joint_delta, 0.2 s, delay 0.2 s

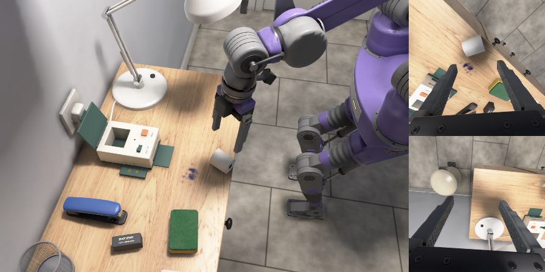R joints -31 11 75 -4 82 31, 409 65 292, 0 0 -100, 0 100 0, 80. L joints 25 7 105 0 76 23, 403 391 140, 7 10 -99, -74 67 2, 70. Torso joints 269. Camera 373 865 805, 10 -57 -82, -98 -18 0

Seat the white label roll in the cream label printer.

R500499500500500500500 L478542605478490659500
